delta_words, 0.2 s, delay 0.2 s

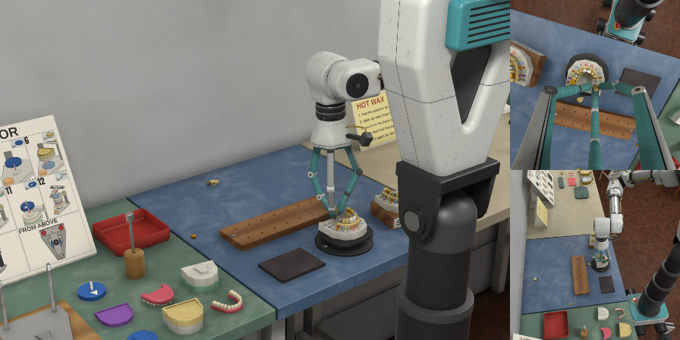R 155 786 1513, 5 100 -4, -93 4 -36, 7, tips 0 -12 199, 13 8 199, -3 2 198. Base. Camera 869, 0 42 91, 100 1 0

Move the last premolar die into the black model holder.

R right 2 down 11 near 1 ccw 1 tipleft 1 close 7t500508497i490493496m507496497 B500500500
